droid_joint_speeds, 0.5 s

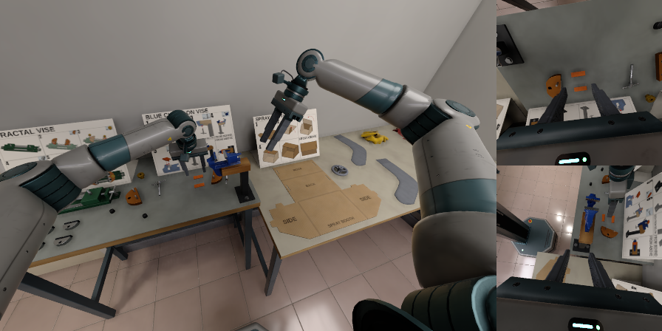R joints 97 53 -78 98 114 -87 -43, 604 -241 1165, -1 44 -90, 100 1 0, 46. L joints 84 15 -82 81 -111 89 -114, 732 31 996, 26 1 -97, -1 100 0, 61. Torso joints 749. Base. Camera 139 -27 1484, 73 -23 -64, -30 -96 0

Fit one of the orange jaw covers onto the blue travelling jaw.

[0.00, 0.00, 0.00, 0.00, 0.00, 0.00, 0.00, 0.64, -0.12, 0.00, -0.07, -0.02, -0.10, -0.12, 0.01, 0.52, 0.000, 0.000, 0.000, 0.000]
